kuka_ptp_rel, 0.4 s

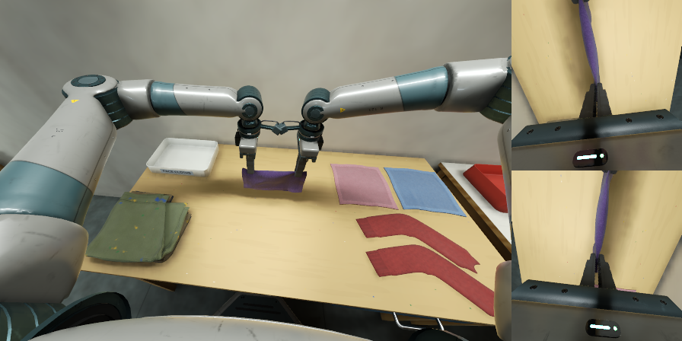R joints 106 28 -113 109 -81 71 -13, 563 -113 996, 0 0 -100, 100 -1 0, 8. L joints 93 25 -96 106 92 -85 -9, 562 64 996, 0 0 -100, -100 1 0, 4. Torso joints 749. Base. Head 5 48. Camera 135 7 1472, 66 6 -75, 9 -100 0

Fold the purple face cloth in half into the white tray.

R: PTP_REL {A1 -0.04, A2 -0.62, A3 0.05, A4 -0.41, A5 0.14, A6 0.15, A7 0.18}
R: GRIP(4.7)
L: PTP_REL {A1 -0.11, A2 0.62, A3 0.08, A4 0.14, A5 0.01, A6 0.23, A7 -0.50}
L: GRIP(1.1)
SET_base({forward 3.2, left 25.7, turn_left -0.01})
